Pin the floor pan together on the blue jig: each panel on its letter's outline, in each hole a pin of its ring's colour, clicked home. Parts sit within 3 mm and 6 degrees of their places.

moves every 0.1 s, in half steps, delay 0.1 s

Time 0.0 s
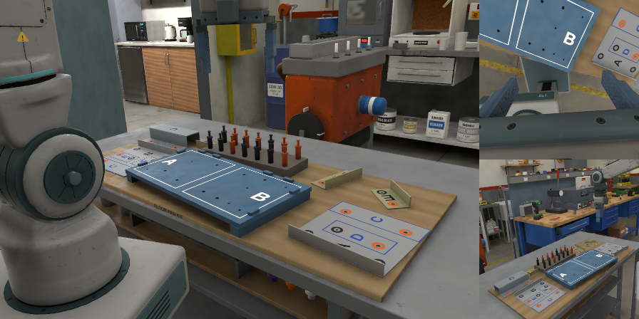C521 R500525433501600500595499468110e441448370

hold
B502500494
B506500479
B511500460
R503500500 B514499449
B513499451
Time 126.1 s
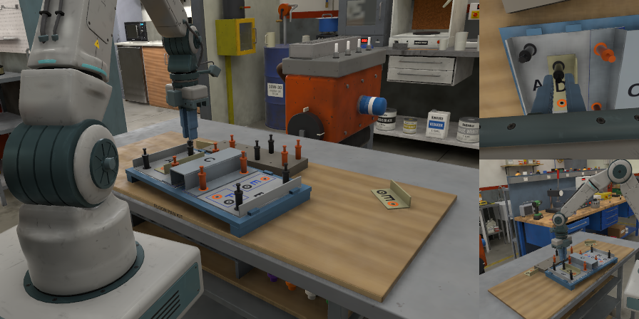C521 R468570489501600500570500428014e451460419

R585492550
R601502560
R592510554501500501511
R569524541
R542532526
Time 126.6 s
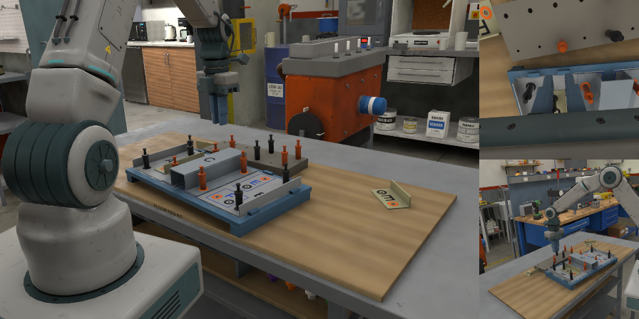C521 R488566500500600500570500428025e460467428

R519530512
R504520504
R499510499
hold
hold
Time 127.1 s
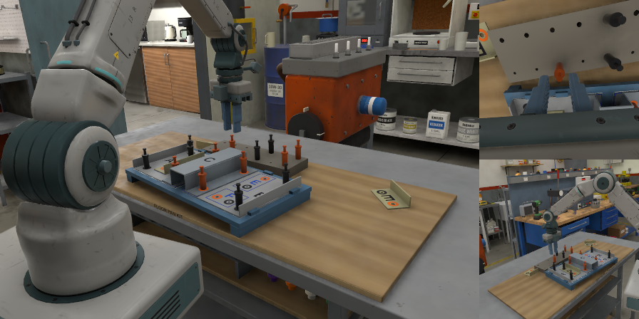C521 R493572504500600500570500428025e464472432

hold
R499506499
R499518499
R499538499
R499556499
R499562499
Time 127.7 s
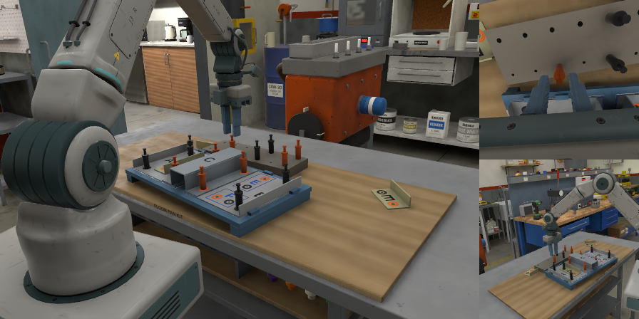C521 R493576504500600501570500428025e464473434

R500554500
R500534500
hold
R500504500
hold
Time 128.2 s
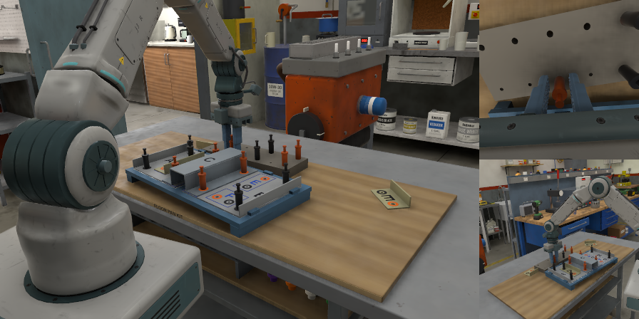C521 R493587504500600500570500428025e466477438

R500500500500500500474
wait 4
R500496500
R500492500
R500486500
R500484500
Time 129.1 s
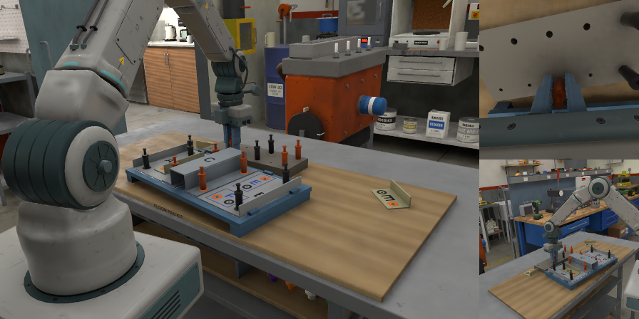C521 R493587504500600500570500428015e466477438

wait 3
R500482500500500500500
hold
hold
R500482500
R500480500
hold
hold
R500478500
hold
hold
R500478500
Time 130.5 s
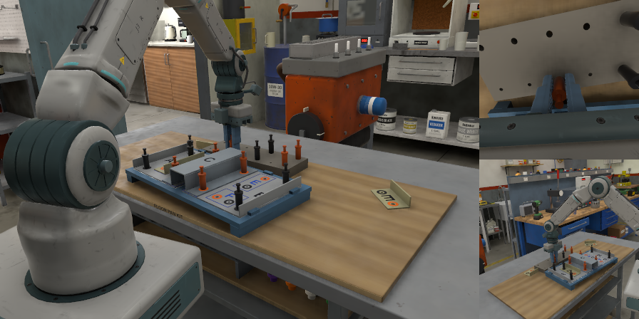C521 R493587504500600500570500428015e466477437

hold
R500476500
hold
R500476500
hold
R500476500
hold
R500476500
R500476500
R500474500
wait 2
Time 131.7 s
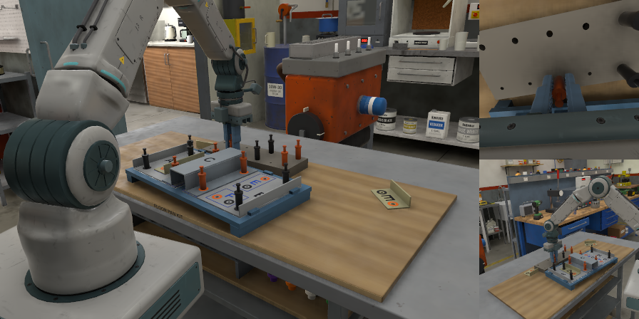C521 R493586504500600500570500428016e465477437

R500476500
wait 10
R499476499
hold
hold
hold
hold
hold
hold
hold
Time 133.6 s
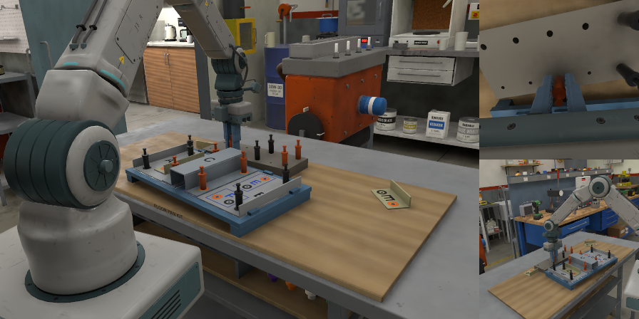C521 R493585504500600500570500428015e465476437

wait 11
R500476497
hold
hold
hold
hold
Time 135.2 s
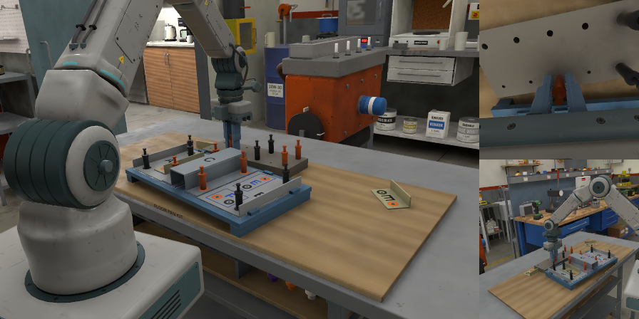C521 R493585504500600500570500428016e465476437

hold
hold
R499480499
hold
R499478499
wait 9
R499478499
hold
hold
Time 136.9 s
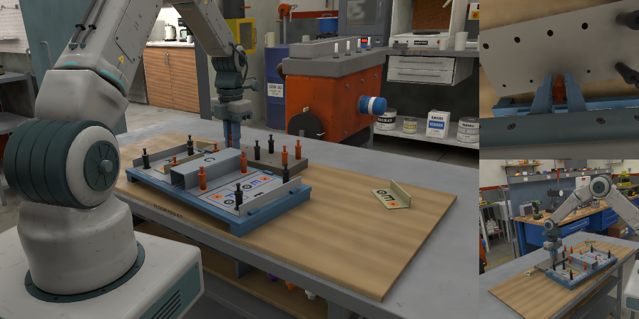C521 R493584504500600500570500428016e465476436

hold
hold
hold
R500480497
hold
hold
hold
R499480499
hold
hold
hold
hold
R499480499
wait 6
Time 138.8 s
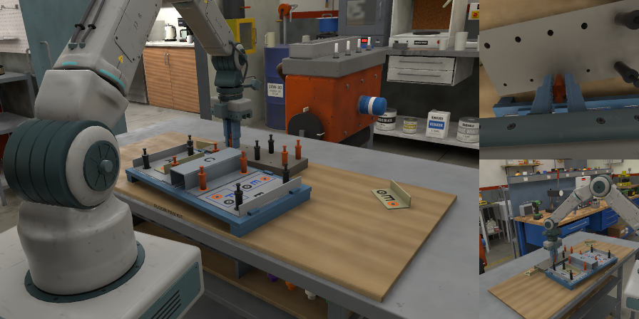C521 R493583504500600500570500428015e465476436

hold
hold
R500480497
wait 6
R499480499
hold
hold
hold
hold
hold
R499480499
hold
hold
R500480497
hold
hold
R500480497
hold
R499478499
hold
hold
hold
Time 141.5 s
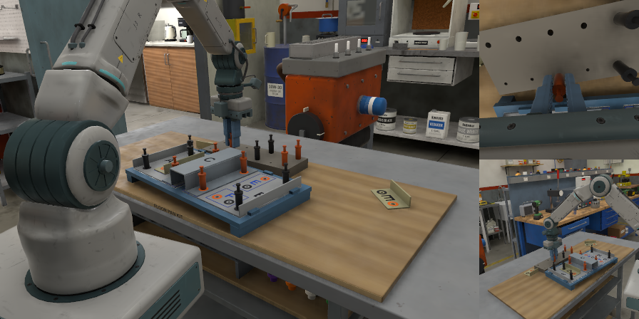C521 R493583504500600500570500428015e465475436

hold
hold
R500478497
hold
hold
hold
hold
hold
R499478499
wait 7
R500480497
hold
hold
hold
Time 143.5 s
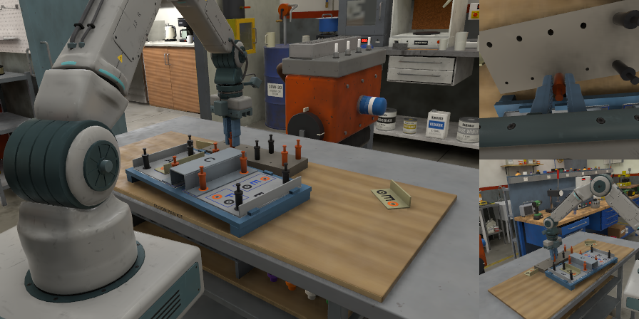C521 R493582504500600500570500428015e465475436

hold
R499480499
hold
hold
hold
hold
hold
R500480497
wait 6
R499480499
hold
hold
R500480497
hold
hold
hold
R500480497
hold
R500478497
hold
hold
hold
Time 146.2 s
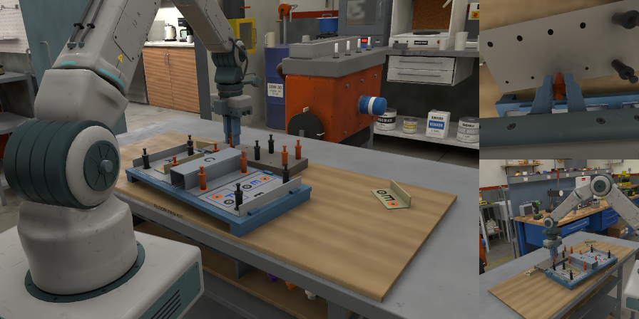C521 R493581504500600500570500428015e465475435

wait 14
R499480499
hold
hold
hold
hold
hold
hold
hold
hold
R500480497
hold
hold
hold
hold
hold
hold
hold
hold
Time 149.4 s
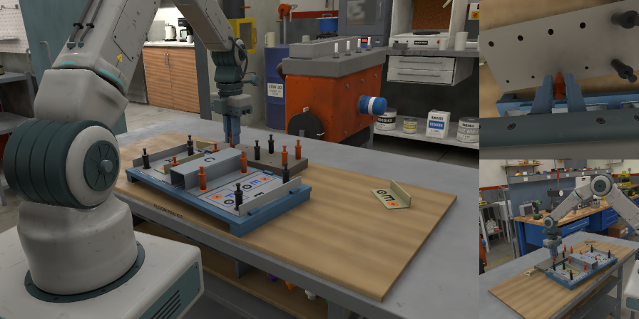C521 R493581504500600500570500428015e465474435

hold
hold
hold
R500480497
hold
hold
hold
hold
R499480499
hold
hold
R500480497
hold
hold
hold
hold
hold
R500480497
hold
hold
hold
hold
hold
R500478497
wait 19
R499480499
hold
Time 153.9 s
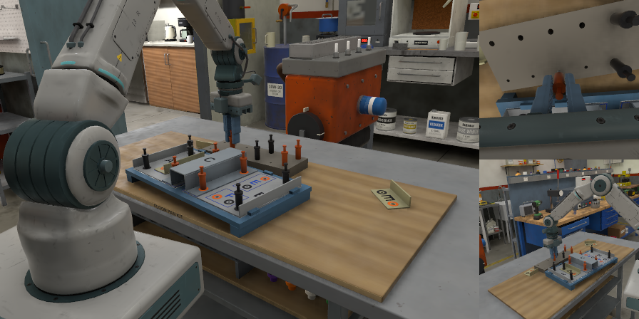C521 R493580504500600500570500428015e465474435

hold
R500480497
hold
hold
R500478497
hold
hold
hold
hold
hold
hold
hold
hold
hold
R500478497
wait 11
R500478497
hold
hold
hold
hold
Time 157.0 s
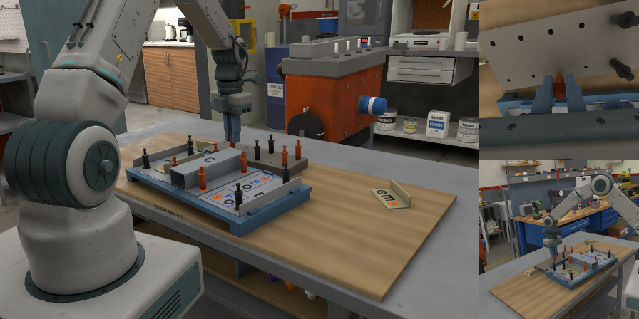C521 R494580504500600500570500428015e465474435

hold
R497502494
hold
R497504497
hold
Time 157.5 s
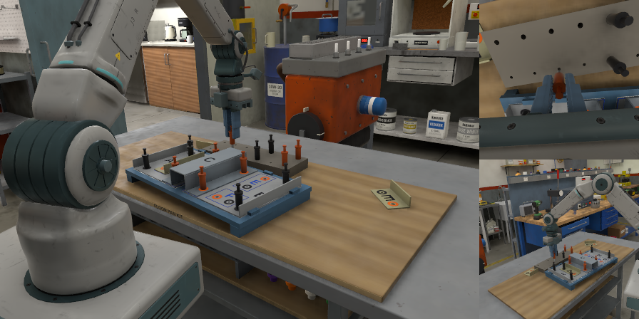C521 R494577504500600500570500428015e464473434

hold
hold
hold
hold
hold
hold
R500498500
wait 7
R500486500
R500468500
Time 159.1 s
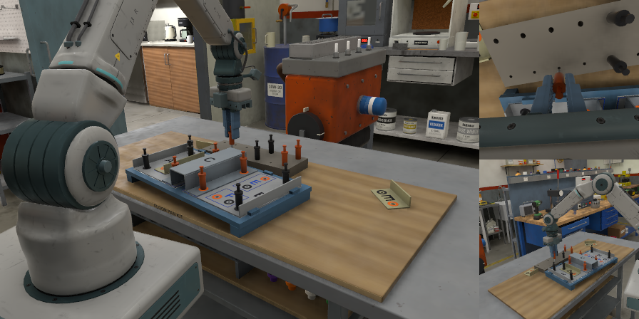C521 R493577503500600500570500428015e464473434

R500438500
R499416499
R494412494
R483428486
R457458470
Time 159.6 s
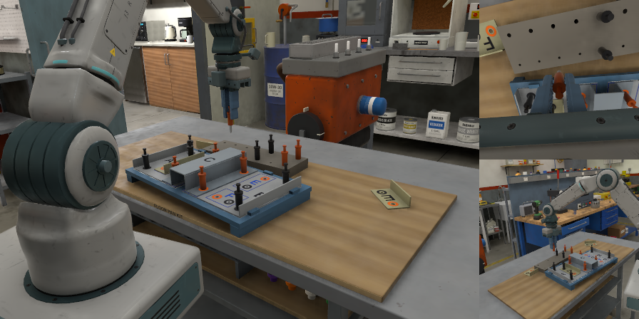C521 R493561503500600500570500428015e462468428

R429484450
R406498433
R393498424
R390498421
R393500421
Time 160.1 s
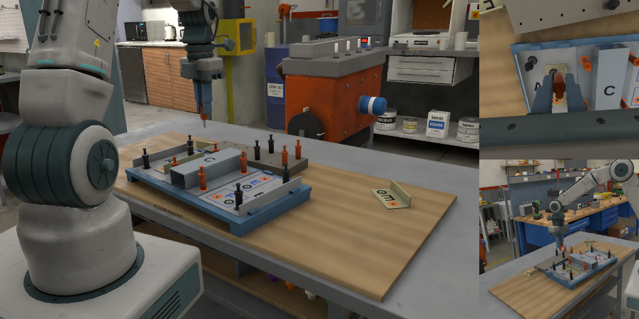C521 R474556490500600501570500428015e453458414

R408504432
R426512447
R455536469
R480560484
R494574494
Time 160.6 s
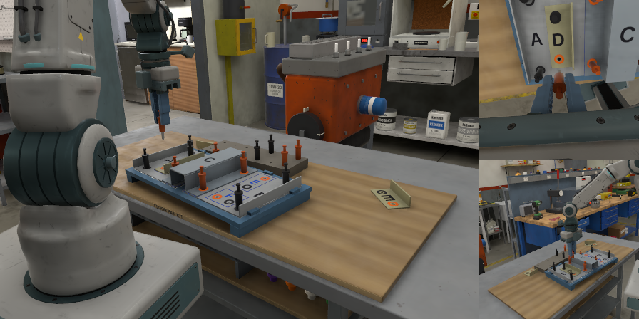C521 R453559475500600501570500428015e445452402

R500570500
R500546500
R500522500
hold
R500502500
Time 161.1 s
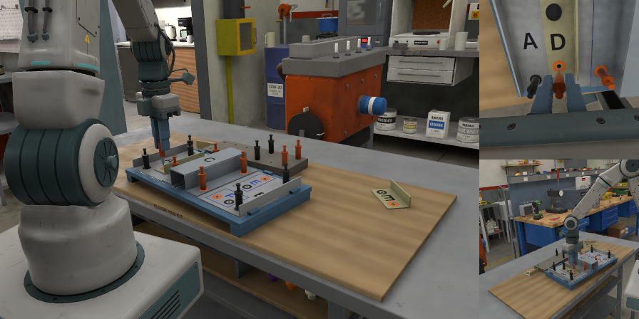C521 R453573474500600500570500428015e446455410

R501500501499500499500
hold
hold
hold
R501500501
R503500503
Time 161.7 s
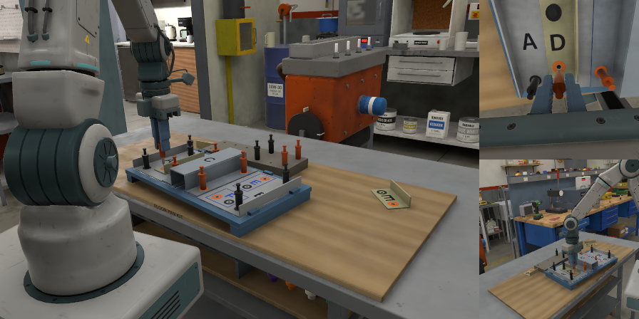C521 R453573474500600500570500428015e446456410

R503502503
R501506501
R500508500
R499510499
R499512499
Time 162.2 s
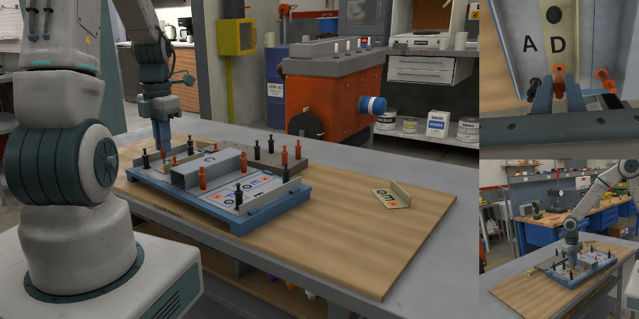C521 R453575475500600500570500428015e446456411

R500512500
R500512500
R500512500
R500512500
R501512499
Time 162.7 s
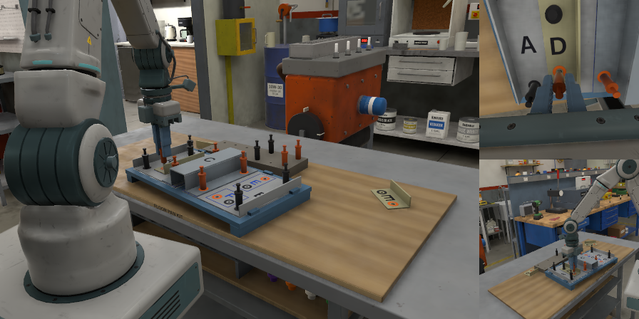C521 R453577475500600500570500428015e446457413

R500514500
R500512500
R500512500
R500514500
R500518500
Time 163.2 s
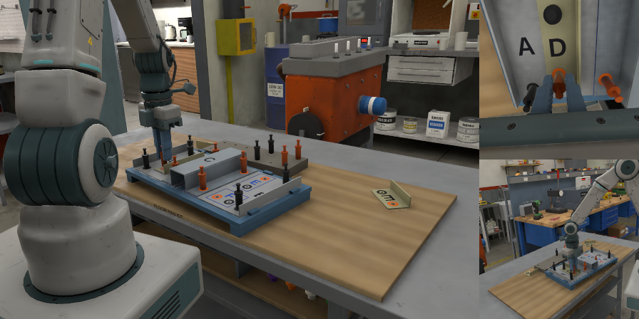C521 R453579475500600500570500428015e447458415

R500520500
R500518500
R500518500
R500522500
R500526500
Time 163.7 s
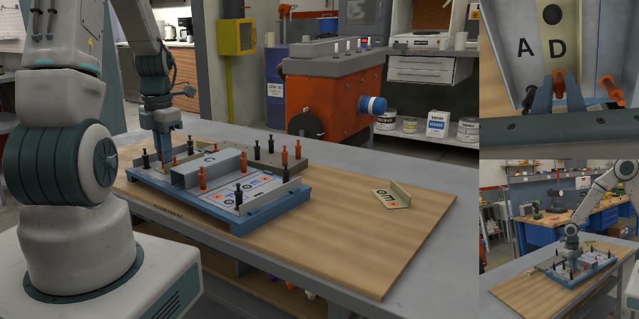C521 R453581475500600500570500428015e447458416

R500528500
hold
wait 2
R500518500
R500514500
R500506500
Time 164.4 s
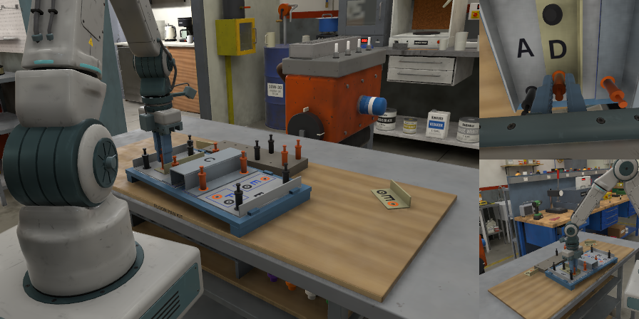C521 R453582475500600500570500428015e447458416

R500500500
R500498500
hold
hold
R500498500500500500510
hold
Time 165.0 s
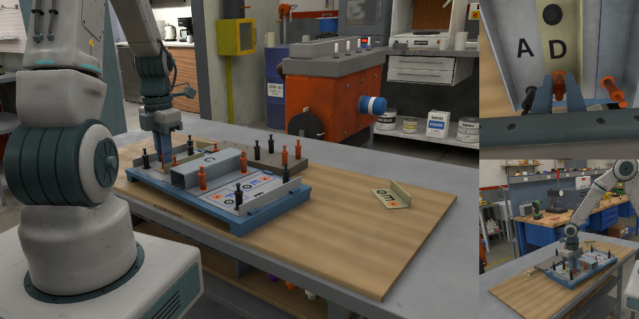C521 R453582475500600500570500428015e447458416

hold
hold
R500494500
R500482500
R501458499
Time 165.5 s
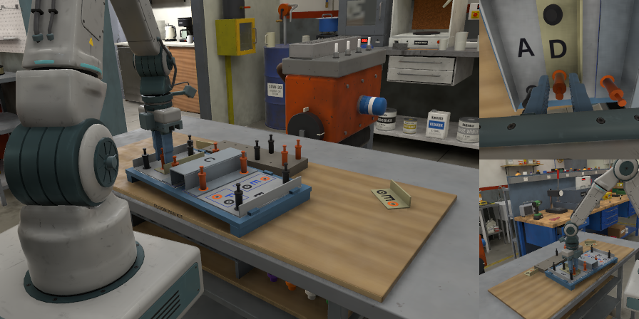C521 R453581475500600500570500428025e447458416

R501430499
R514424497500506500500
R534444491500518500500
R566474483500534500500
R598494475500550500500
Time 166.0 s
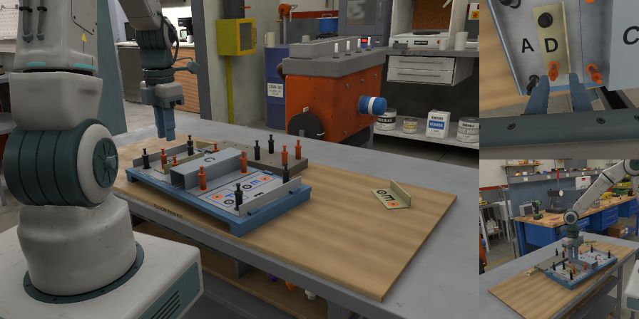C521 R457566473500600500564500423025e446454406

R619506467500560500500
R629512463500564500500
R632514463500566500500
R633516464500566500500
R633518464499568499500
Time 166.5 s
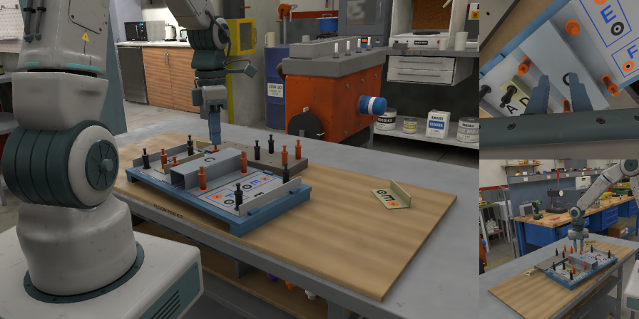C521 R488568465500600500515500401025e453454405

R632518462499568499500
R632516462499566499500
R632516462500566500500
R632516465500566500500
R632516465501566499500
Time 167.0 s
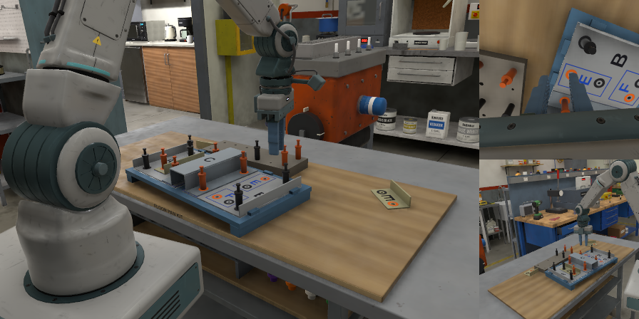C521 R522572455499600500457499410025e465460412

R633516464500566497500
R632518462499568499500
R632518462500568500500
R632518462501566499500
R628516464500564497500
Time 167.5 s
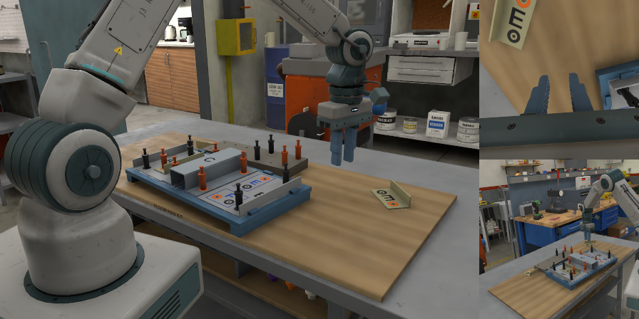C521 R556576446499600500414499450025e483471420

R622516467499562499500
R603514473500552500500
R572512480501536499500
R538506489501520499500
R514502497
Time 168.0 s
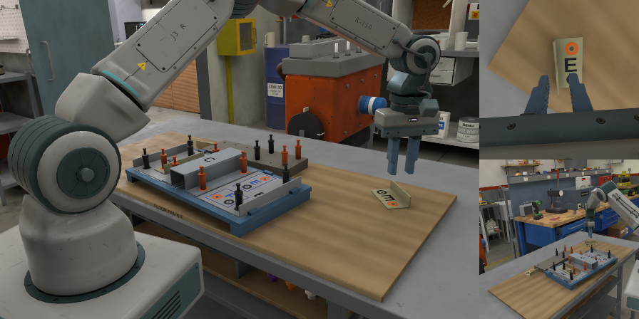C521 R581580439500600500400500492025e501487423

hold
hold
hold
hold
hold
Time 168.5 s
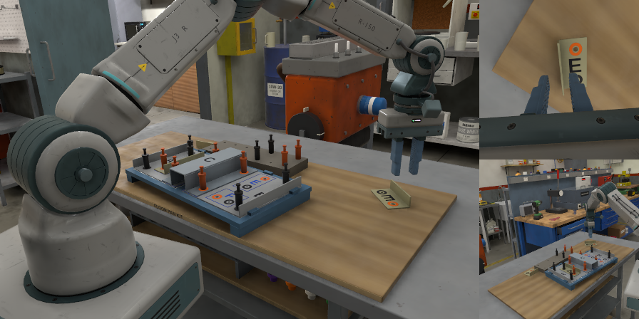C521 R582580439500600500400500493025e502489423

R497508503500498500500
R493518504500496500500
R494538503
R499554501
R500556500
R500546500
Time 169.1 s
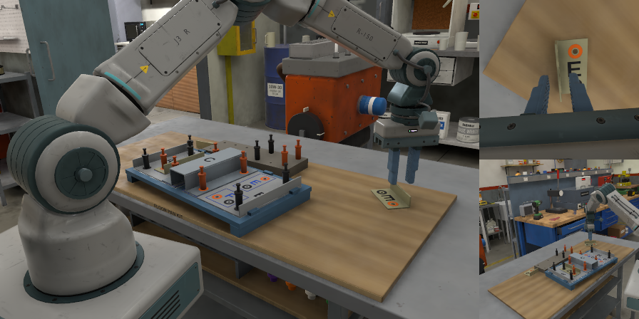C521 R581587439500600500400500491025e503491424

R500524500
R499510499
hold
hold
hold
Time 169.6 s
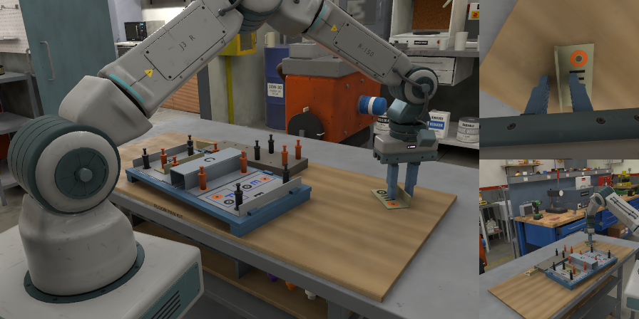C521 R581593439500600500400500492025e505494425

R500500500500500500474
hold
hold
hold
hold
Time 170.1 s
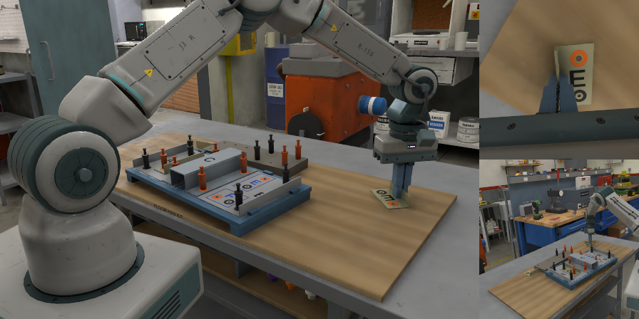C521 R581593439500600500400500492002e505494425

hold
R500488500
R500470500
R501438501
R500412500
R500396500
R497398500500498500500
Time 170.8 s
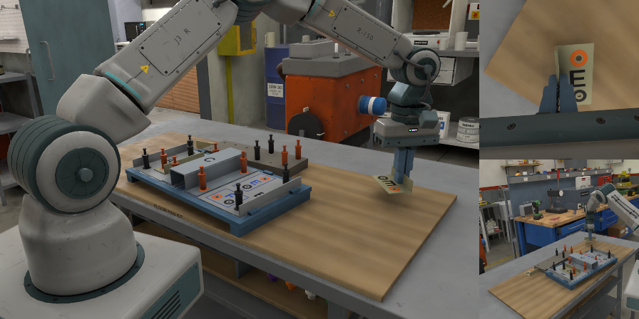C521 R581582439500600500400500491002e502489423

R486418503500488500500
R470442505500476500500
R441470510499452501500
R413488517500428500500
R390498520500412500500
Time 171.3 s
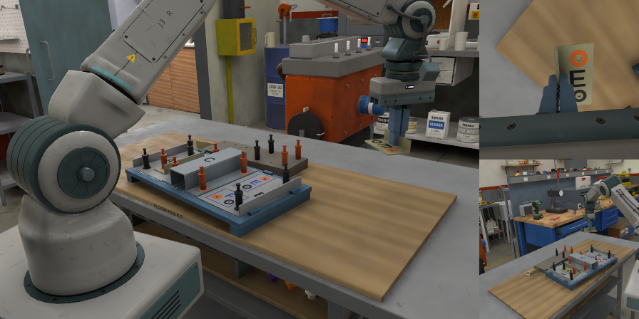C521 R575564440500600500403500474002e494478420

R382498520500404500500
R380498522500402500500
R380498522499402501500
R379498520499402501500
R380500522499402501500
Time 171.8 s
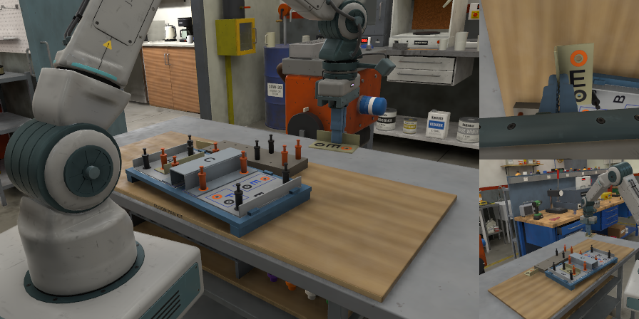C521 R546564446501600500454500411002e477463412

R380500522501402501500
R380498522501402501500
R385498520501404501500
R392500518499410501500
R415512514499430501500
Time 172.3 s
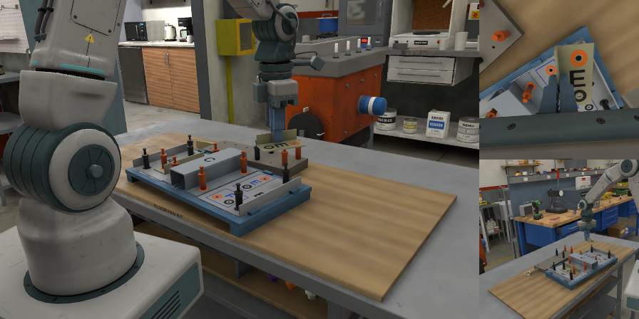C521 R516564451500600501538500407002e463455401

R442528509500452500500
R470556505500474500500
R489574503
R499572501
R501554499
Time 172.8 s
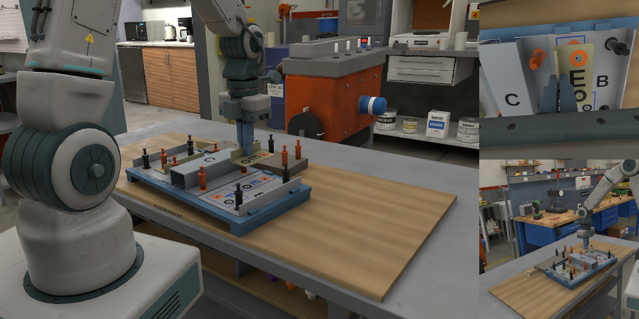C521 R502574453500600500570500429002e462455404

R501528499
R500510500
hold
hold
R500502500501500501500
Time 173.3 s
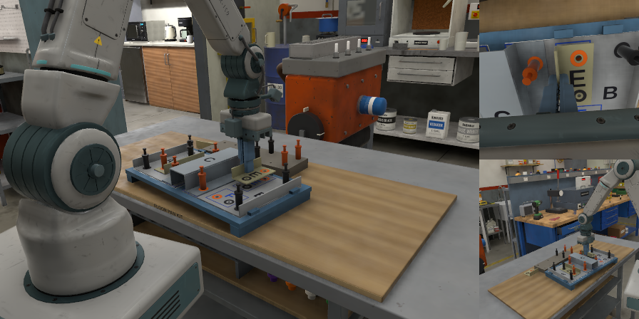C521 R502581453500600500570500428002e465457408

R500506500
R500510500500500503500
R500514500
R500514500
R500512500
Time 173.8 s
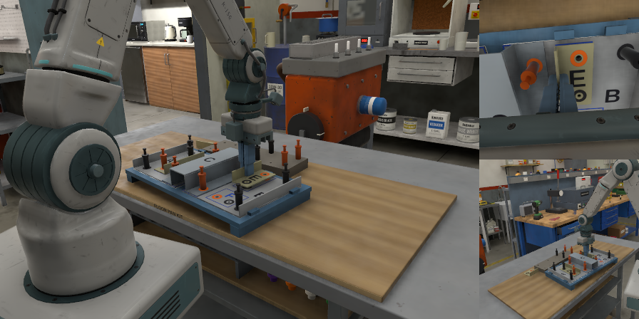C521 R502584453499600500570501428002e466458409

R500506500
hold
hold
R499500499500500500513
hold
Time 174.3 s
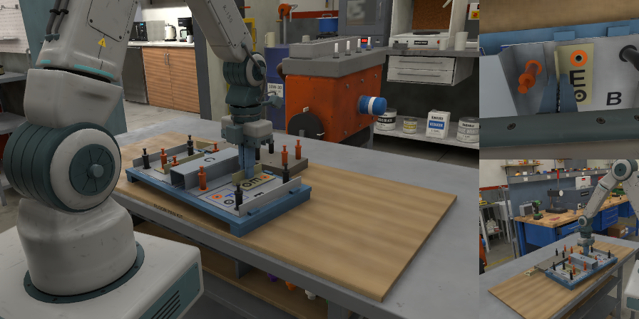C521 R502585453499600500570501428007e467459410

R500500500
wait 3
R500488500
R500470500
R500440500
R501416501
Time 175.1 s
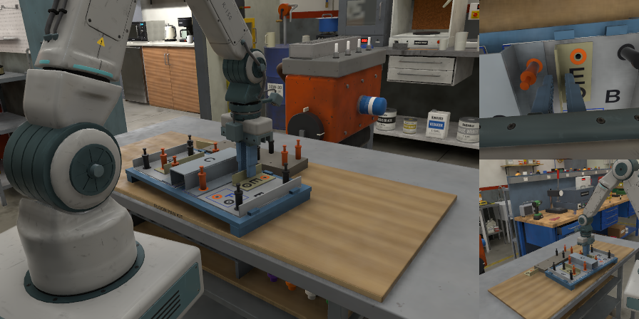C521 R502582453499600500570501428015e466458408

R510418510
R520438522
R545468548
R568492570500500500505
R584510588
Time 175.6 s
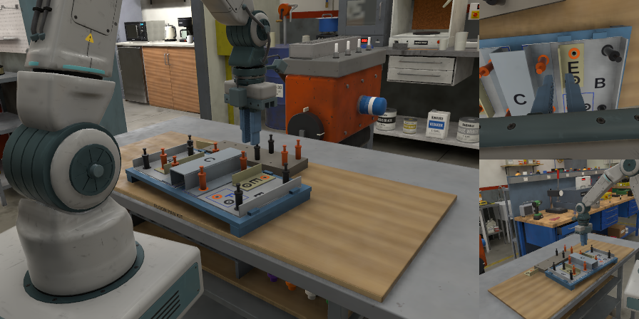C521 R507566458499600500570501428015e462455403

R592518595
R590524597
R587526591500500497500
R570524572
R549518550
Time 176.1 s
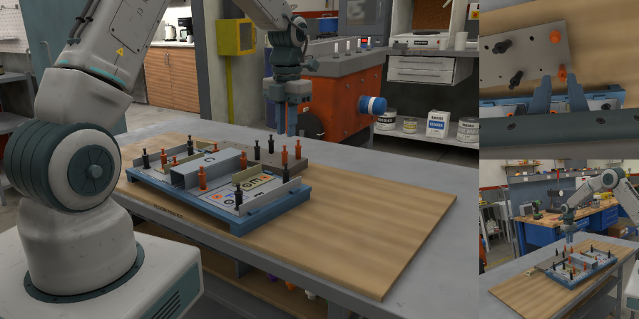C521 R529570481499600500570500428020e478470423

R525510526
R509502511
hold
R500500500
hold
